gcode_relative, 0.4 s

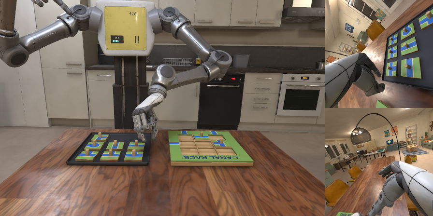R 594 -150 493, 22 75 -62, 98 -18 13, 104, tips 9 -10 133, 25 112 135, 7 113 135, -11 113 131. L 655 128 73, 33 19 -92, -61 79 -5, 11, tips 15 -31 134, 17 -70 136, 7 -47 80, -11 -44 71. Camera 1333 139 351, -97 5 -25, 5 100 1

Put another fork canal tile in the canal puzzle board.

T1 G91 G1 X-0.1 Y-0.3 Z0.0
T2 G91 G1 X8.9 Y-45.0 Z-15.1 A-0.1 B0.1 C-8.8 S11.1
